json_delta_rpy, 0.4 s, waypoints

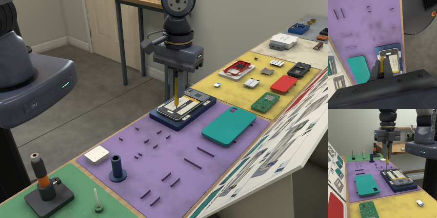R 506 118 101, 0 0 -100, -97 23 0, 11. Base. Camera 713 -456 449, -33 77 -55, 92 38 -1

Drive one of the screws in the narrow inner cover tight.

{"arm": {"position": {"x": -2.4, "y": -0.4, "z": -0.3}, "rotation": {"roll": 0.0, "pitch": 0.1, "yaw": 54.4}, "grip": 0.00}, "base": {"forward": -0.1, "left": -0.2, "turn_left": 0.0}}
